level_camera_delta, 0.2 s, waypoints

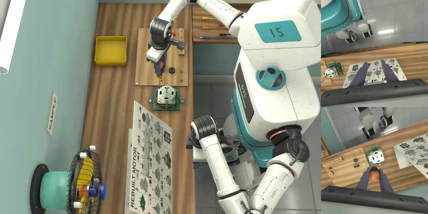R -7 1351 886, 0 100 0, -49 0 -87, 31. L 121 1294 473, 0 100 0, -2 0 -100, 51. Base. Camera 1578, 0 89 46, 100 1 0

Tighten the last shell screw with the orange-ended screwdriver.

R501504502501447499491 L500500500 B500500500
